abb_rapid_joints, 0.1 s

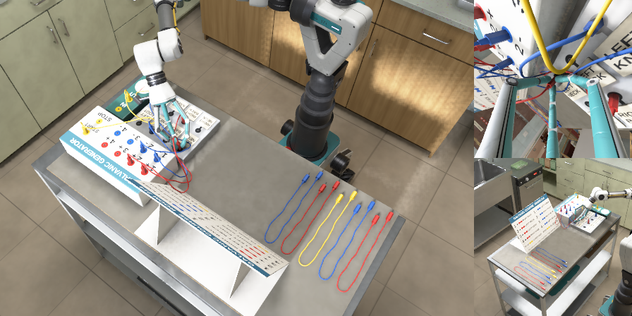R joints 95 62 -88 114 102 -53 -140, 633 -142 70, 26 59 -76, -94 -2 -33, 10, tips 0 -11 198, 10 6 198, -10 5 199. Torso joints 275. Base. Camera 1078 501 1157, -41 -36 -84, -67 74 1
MoveAbsJ [94.7,62.0,-87.8,113.6,101.8,-52.9,-139.6], vmax, fine, tool0;
g_MoveTo 9.9;
Set_thumb [0.0,-10.7,198.3];
Set_index [10.1,6.3,197.8];
Set_middle [-10.2,5.2,198.7];
Set_torso [275.3];
Set_base [0.0,0.0,0.0];

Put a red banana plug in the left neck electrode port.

MoveAbsJ [95.7,61.0,-88.0,113.3,101.3,-54.8,-138.2], vmax, fine, tool0;
g_MoveTo 23.3;
Set_thumb [0.0,-18.4,199.8];
Set_index [16.1,9.3,199.7];
Set_middle [-16.3,9.3,199.7];
